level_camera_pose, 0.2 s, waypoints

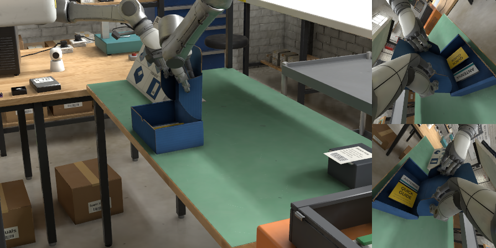R -3 511 1688, 35 93 6, -17 0 99, 1, tips 19 49 128, 24 64 132, 6 69 132, -11 74 131. L -75 509 1865, 30 93 20, -56 0 83, 2, tips 19 -48 128, 24 -64 132, 6 -69 132, -11 -73 131. Base. Camera 1477, -1 35 94, 100 2 0
R499628672535593506483500599001t500500500i500500500m500500500r500500500 L481627716530593520444500583002t500500500i500500500m500500500r500500500 B500500500

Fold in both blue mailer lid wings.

R499627672536593511471500596000t500513495i499489497m500495500r500494500 L481627716534593517454501589000t500488495i499510497m500503500r500505500
